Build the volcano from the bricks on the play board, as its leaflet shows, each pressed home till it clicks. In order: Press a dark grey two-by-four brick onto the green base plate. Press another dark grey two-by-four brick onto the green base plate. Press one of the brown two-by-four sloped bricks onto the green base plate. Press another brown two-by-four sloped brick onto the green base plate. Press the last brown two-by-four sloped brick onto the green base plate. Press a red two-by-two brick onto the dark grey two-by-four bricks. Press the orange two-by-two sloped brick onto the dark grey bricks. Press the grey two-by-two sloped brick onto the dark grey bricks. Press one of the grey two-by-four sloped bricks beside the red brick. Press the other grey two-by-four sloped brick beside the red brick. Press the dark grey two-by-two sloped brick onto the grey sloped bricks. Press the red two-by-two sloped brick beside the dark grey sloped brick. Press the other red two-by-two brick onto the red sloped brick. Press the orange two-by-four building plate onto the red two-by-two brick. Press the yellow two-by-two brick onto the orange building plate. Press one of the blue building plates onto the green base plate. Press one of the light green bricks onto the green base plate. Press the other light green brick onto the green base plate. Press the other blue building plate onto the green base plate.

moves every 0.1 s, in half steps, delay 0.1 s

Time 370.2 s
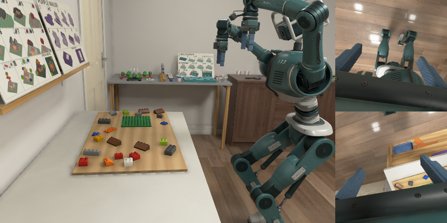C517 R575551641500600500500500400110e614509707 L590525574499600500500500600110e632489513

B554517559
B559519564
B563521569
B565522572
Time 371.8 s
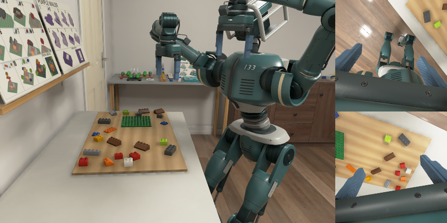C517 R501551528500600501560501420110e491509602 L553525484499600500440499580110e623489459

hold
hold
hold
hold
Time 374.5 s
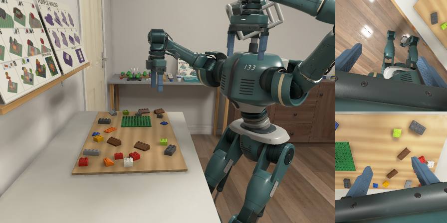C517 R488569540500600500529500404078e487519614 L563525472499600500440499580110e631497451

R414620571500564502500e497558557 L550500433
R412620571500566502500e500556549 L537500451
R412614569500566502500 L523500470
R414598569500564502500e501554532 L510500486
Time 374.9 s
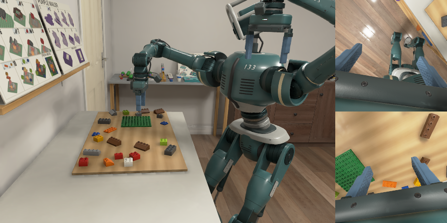C517 R467599556501600500475501403078e486534628 L574525457499600500440499580110e641505446

R414574569498564502500e505548532
R412544569498564502500
R412522571500566500500
R414508569500566500500
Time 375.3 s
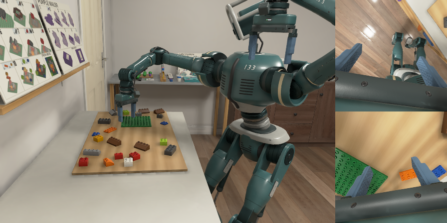C517 R451612569500600500437500422078e487541633 L574525456499600500440500580110e641505446

R414504567500564502500
R414504567500564502500
R416502567500564502500e491498481
R421502562500558502500
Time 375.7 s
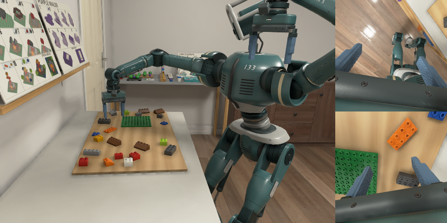C517 R432614584501600500408501461078e487543633 L574525456499600500440500580110e641505446

R428502555500552502500
R448502541500540502500
R467500524500524502500
R484500511500510502500
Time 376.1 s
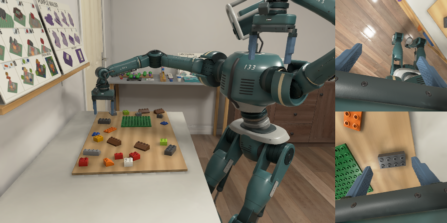C517 R418615596501600500400501499078e484544627 L574525456499600500440500580110e641505446

hold
hold
R500500500500500500500
hold
hold
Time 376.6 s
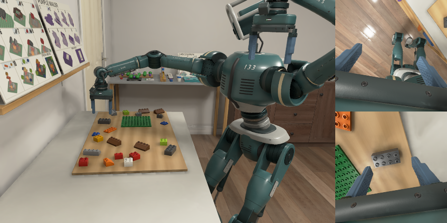C517 R416615598500600500400500504078e483544625 L574525456499600500440500580110e641505446

R506512497
R512526498
R514532500502502500500
R512530500502502500494
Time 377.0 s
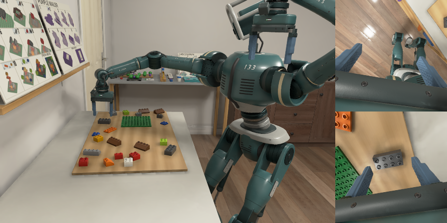C517 R418619597500600500400500505078e484546626 L574525456499600500440500580110e641505446

R508530499
R502532500
R500522498
R500512500500500500477
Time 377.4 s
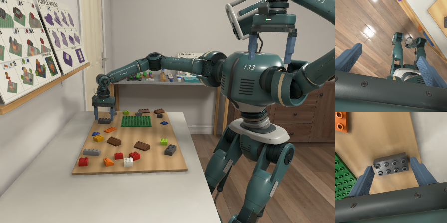C517 R419625597500600501400500505072e483548626 L574525456499600500440500580110e641505446

hold
hold
hold
R502498500
R515484504498498500500
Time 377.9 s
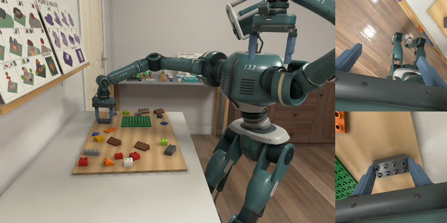C517 R419626597500600501400500505062e483548626 L574525456499600500440500580110e641505446

R532468509498496500500
R561452516500494500500
R589446524500490498500
R607464531500488498500
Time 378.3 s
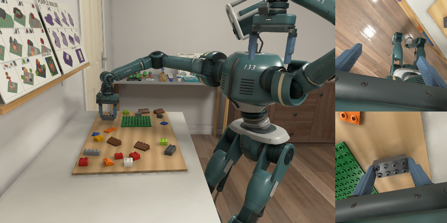C517 R428618600499600500400499501062e492545641 L574525456499600500440500580110e641505446

R615488534500488498500
R612508530500488498500
R602518528502488498500
R574520520502492498500
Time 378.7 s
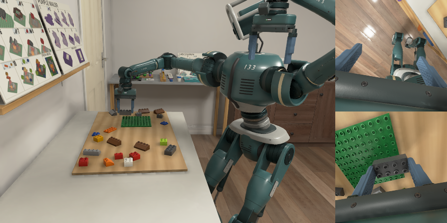C517 R449615606499600500400499493062e504551656 L574525456499600500440500580110e641505446

R547518514500496498500
R521510507500498498500
R506504501
R502500500
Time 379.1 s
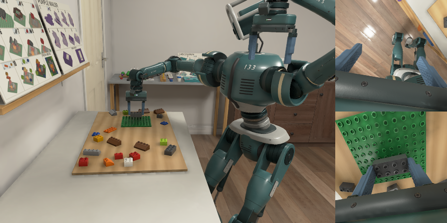C517 R460619609500600500401500489062e512555662 L574525456499600500440500580110e641505446

hold
R500502500
R500512498
R500522498
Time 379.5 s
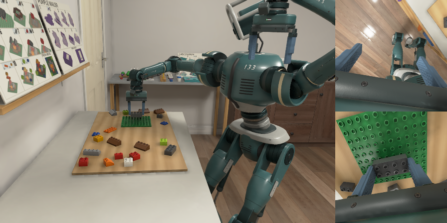C517 R460619609500600500401500489062e512555662 L574525456499600500440500580110e641505446

R502522500
R500518500500502502500
R500518500
R500522500500500500500
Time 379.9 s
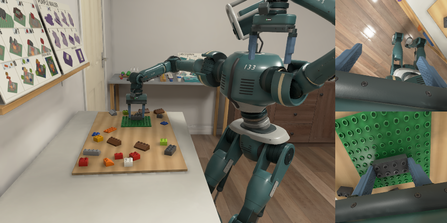C517 R460623608499600501401499490062e511555661 L575525456499600500440500580110e641505446

R500528500
R500534502
R500532502
R500530502
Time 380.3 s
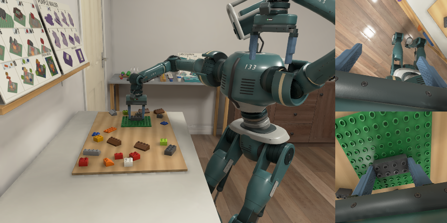C517 R460624608500600501401500489062e511554661 L575525456499600500440499580110e641505446

R500520502
R500508502
R500504500
hold
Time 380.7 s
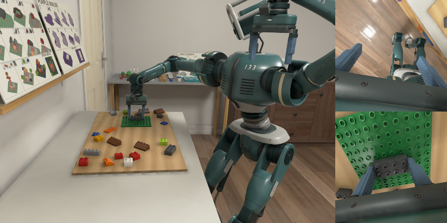C517 R460624608500600501401500489062e511555661 L575525456499600500440500580110e641505446

R500504500
hold
R500500500
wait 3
R500500500500500500510
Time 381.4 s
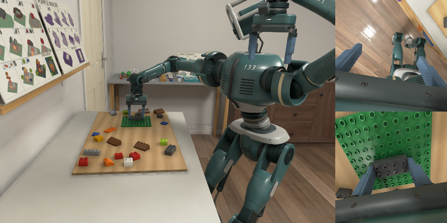C517 R460624608500600501401500489062e511554661 L574525456499600500440500580110e641505446

R500500500500500500509
hold
hold
hold
R500492500
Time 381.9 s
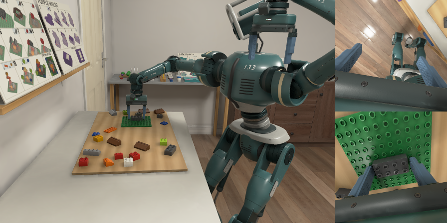C517 R460624608500600501401500489071e511554661 L574525456499600500440500580110e641505446

R500478500
R502462498
R505450493500498500500
R514460473500490500500
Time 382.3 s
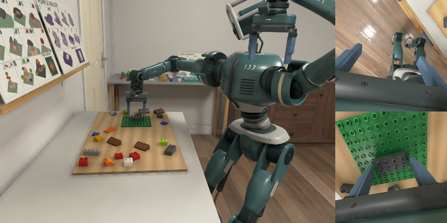C517 R461618608499600501401500489071e512555662 L574525456499600500440500580110e641505446

R526480447500482500506
R539494418500474500500
R550498396500466498500
R554500386500462498500
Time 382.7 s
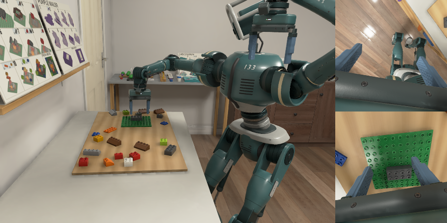C517 R467614595499600501404499474077e508553659 L574525456499600500440500580110e641505446

R556500383500462498500
R558502383498462500500e434464422
R558502383498462500500
R558502383498462498500
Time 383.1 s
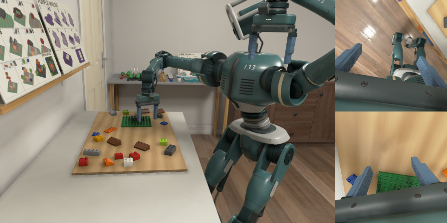C517 R479614570499600501415500448077e494546645 L574525456499600500440500580110e641505446

R559508381500460498500
R556510383498462500500e454478372
R556510383498462498500
R556510383498462498500
